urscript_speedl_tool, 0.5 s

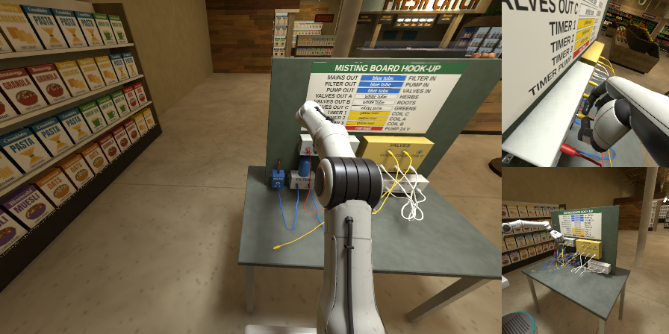R 362 487 776, 2 94 34, 100 0 -6, 0, tips 22 53 155, 29 78 158, 9 64 88, -14 62 79, -32 59 72. Base. Camera 1584, 0 59 81, 100 0 0

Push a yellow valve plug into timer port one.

speedl(in_tool([0.004, 0.000, 0.001, -0.01, 0.00, 0.02]), a=5)
rq_move(255)
set_thumb([0.003, 0.011, -0.008])
set_index([0.002, -0.012, -0.008])
set_middle([0.000, 0.000, 0.000])
set_ring([0.000, 0.000, 0.000])
set_little([0.000, 0.000, 0.000])
set_base([0.000, 0.000, 0.000])
